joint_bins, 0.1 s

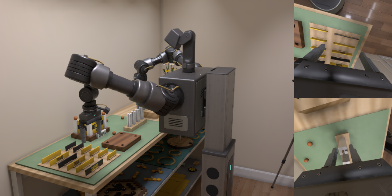R joints 116 44 -128 101 -67 14 53, 523 -375 120, 0 0 -100, -100 -1 0, 38. L joints 130 47 -128 130 -68 16 167, 415 325 181, 0 0 -100, 0 100 0, 110. Torso joints 688. Base. Camera -464 1445 727, 44 -86 -25, -89 -45 -2

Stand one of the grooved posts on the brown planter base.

126 128 128 128 129 126 128 88 128 128 128 128 128 128 128 255 128 128 128 128
